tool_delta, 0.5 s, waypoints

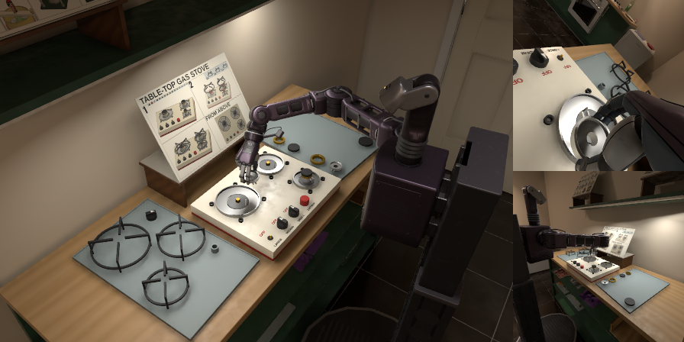R -22 948 1129, 0 100 -1, -43 -1 -90, 51, tips 13 8 104, 20 71 106, 5 72 105, -9 35 47, -18 35 43. Base. Camera 1873, 0 64 77, 100 0 0

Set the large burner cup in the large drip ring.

R484561510500499443485t501516498i499492500m500492499r500500500l500500500 B500500500
